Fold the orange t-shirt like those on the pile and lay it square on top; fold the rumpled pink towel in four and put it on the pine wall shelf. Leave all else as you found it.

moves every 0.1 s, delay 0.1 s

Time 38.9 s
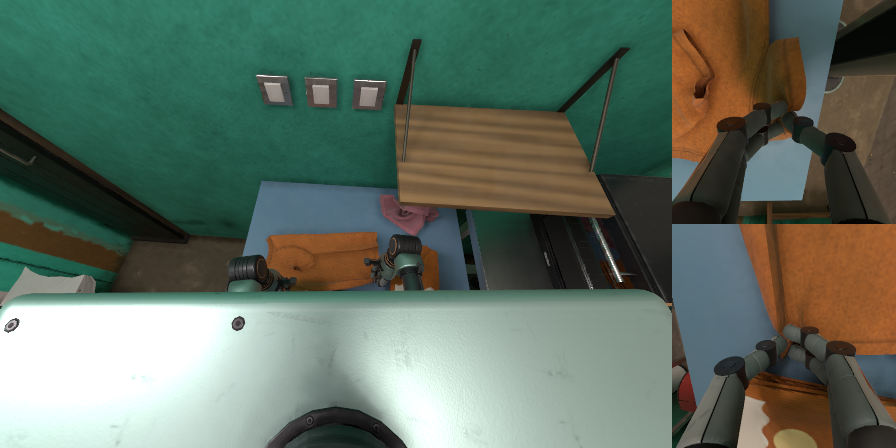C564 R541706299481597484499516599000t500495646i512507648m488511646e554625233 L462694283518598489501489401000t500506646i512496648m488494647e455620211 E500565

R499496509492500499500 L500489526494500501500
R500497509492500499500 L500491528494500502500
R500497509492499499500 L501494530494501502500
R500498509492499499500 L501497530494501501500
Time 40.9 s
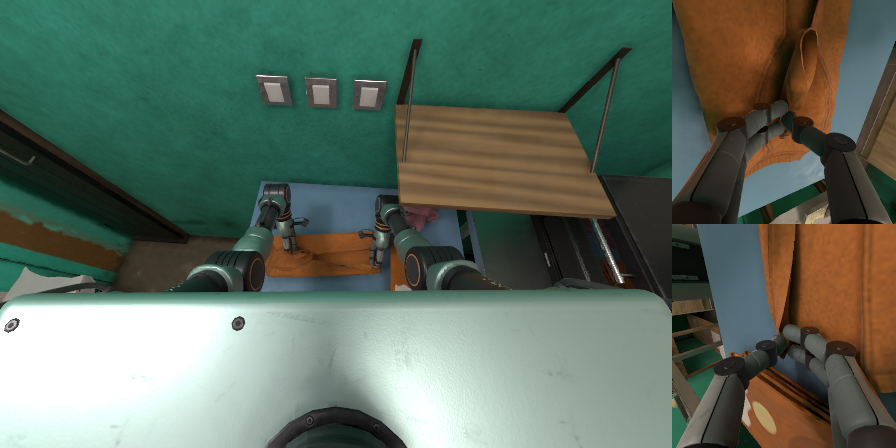C564 R541708311491578437499563578000t500495646i512507648m488511646e555615284 L462705324506588453501453412000t500506646i512496648m488494647e453616281 E500565

R500499498499500500500
hold
hold
hold
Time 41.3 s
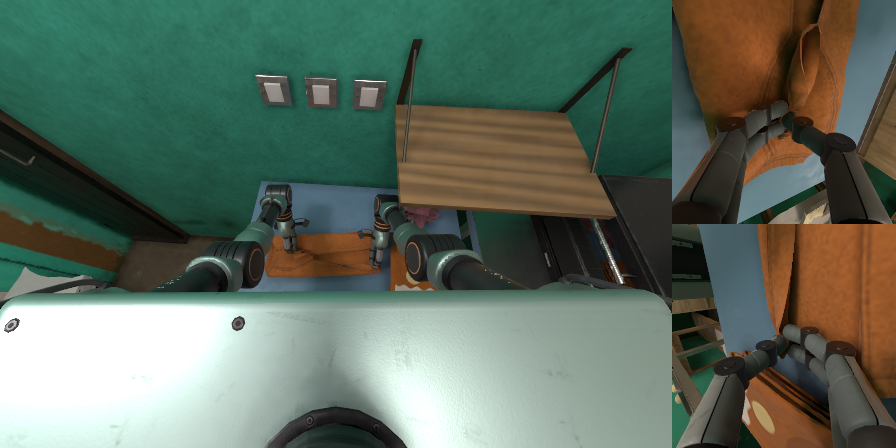C564 R541709311492576436499564577000t500495646i512507648m488511646e555613288 L461707324505588452501452412000t500506646i512496648m488494647e453614284 E500565

hold
hold
R501498498
hold
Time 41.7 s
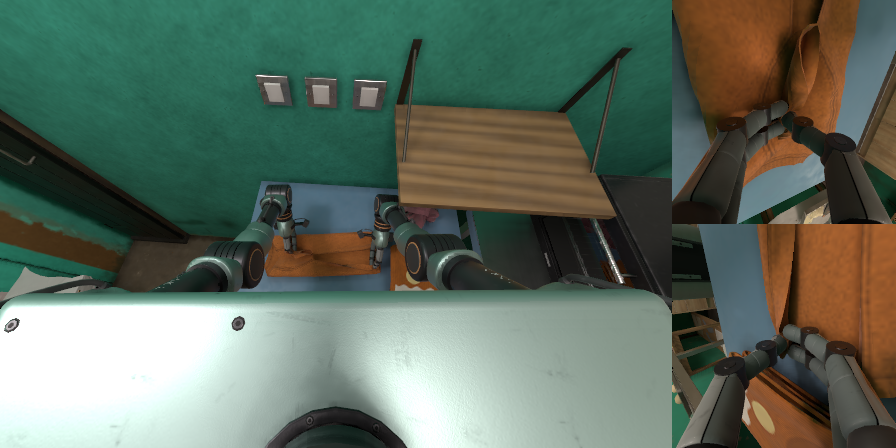C564 R541709311492576436499564577000t500495646i512507648m488511646e555613288 L462707324506588453501452412000t500506646i512496648m488494647e453615284 E500565

hold
hold
R500498498t500510494i500490495m500494498 L500498499t500479487i500519489m500516491
R500497498t500501497i500499497m500500499 L500497499t500492494i500506495m500505496
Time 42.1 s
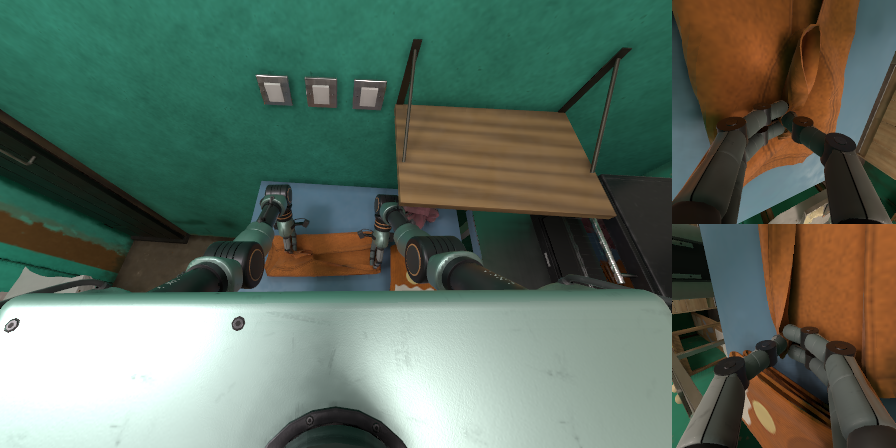C564 R541708311492576436499564577000t500495646i512507648m488511646e555613287 L462707324506588453501452412000t500506646i512496648m488494647e453615284 E500565

R500496498t500490499i500508499m500505501 Lt500508499i500491498m500492499
R500495499t500486500i500511500m500508501 L500497498t500514500i500486499m500488500
R500497499503500500500t500485500i500512500m500508501 L500497498502500500500t500516501i500484500m500486501
R500499498506500500500t500492500i500507500m500505500 L500498498504500500500t500511501i500489501m500491501
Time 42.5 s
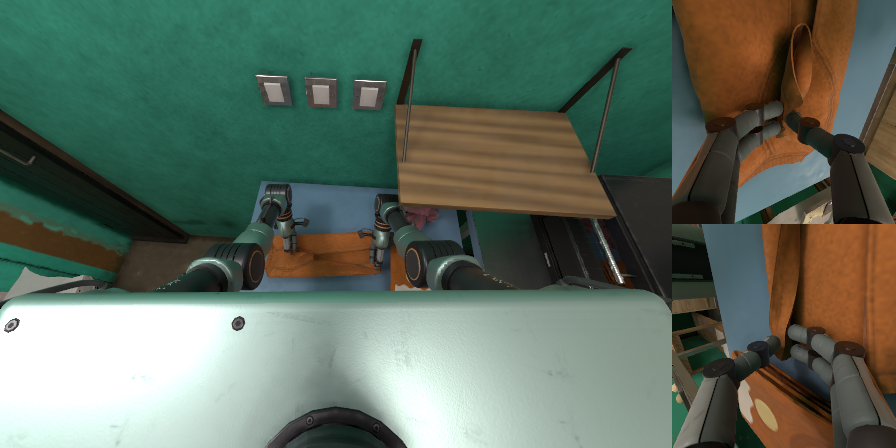C564 R541707311492577436499564577013t500485645i512514647m488516646e555615285 L461706324506588453501453412009t500514645i512488646m488487646e453615283 E500565

R500500497507500500500i500503500m500502500 L501499498505500500500t500503501i500496501m500497501
R500500498507500500500 L501499498506500500500
R500500499508500500500 L500500499507500500500t500499500i500501500
R500500499509500501500 L500500500508500500500
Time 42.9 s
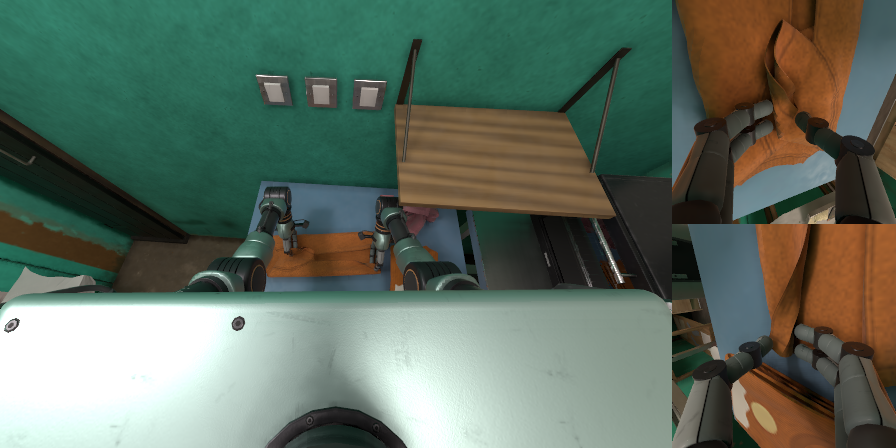C564 R541708311492583445499555583022t500480645i512519647m488519646e554620276 L462706324505592460501460408022t500520646i512481647m488481647e454619277 E500565

R500501499511500501500 L500499500508500500500
R499501499512500500500 L501499499509500500500
R499501499513500500500 L501500500511500500500
R500500499514500500500 L501500500511500500500
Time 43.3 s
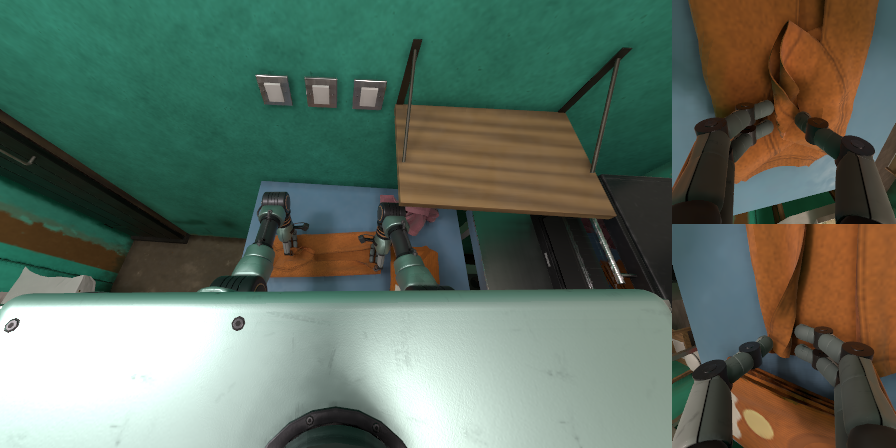C564 R541708312491591459499541591022t500480645i512519647m488519646e553624264 L462707325505596473501472404021t500520645i512481647m488481647e455622267 E500565

R501500500515500500500 L501499501512500500500
R500500501515500501500 L502499503512500500500
R500499501515500501500 L501500506512500500500
R500499502516500502500 L501500510512500500500
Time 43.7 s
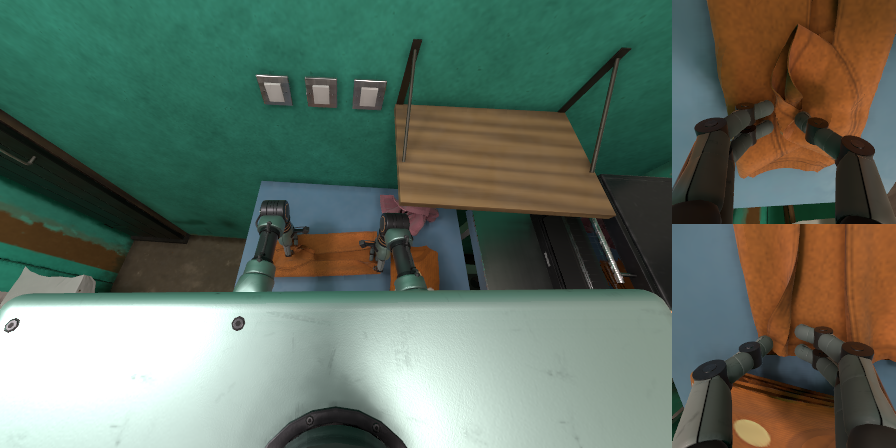C564 R541709313490597480499520598022t500480645i512519647m488519646e552626251 L462707327505599490501490401021t500520645i512481647m488481647e456625258 E500565

R500499504516500502500 L501500513512500500500
R500499505514500502500 L501500516511500500500
R500499508513500502500t500501500 L500499521510500499500
R501499512512500502500 L500498523508500498500
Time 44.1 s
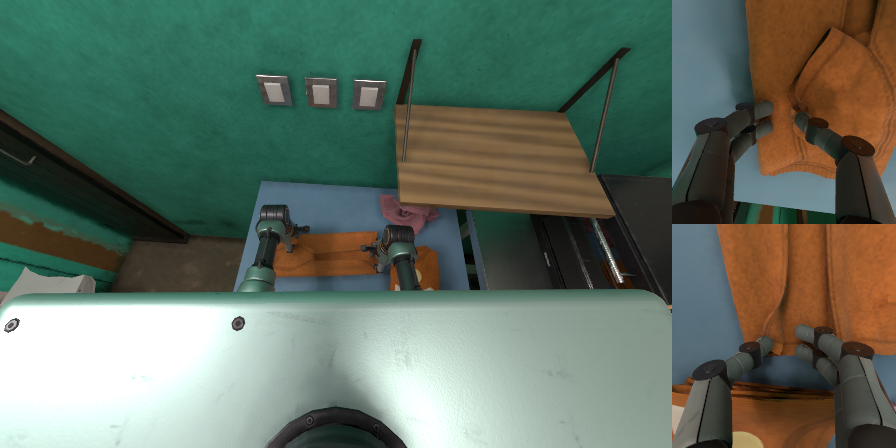C564 R541709316486599502498498600022t500480645i512519647m488519646e552626240 L463707334505600507501507400021t500520645i512481647m488481647e457625254 E500565

R500499514511500502500 L500496520505500498500
R500497516509500502500 L500493514503501499500
R501491512505500502500 L500488510
R501485508502500502500 L500485505501500499500
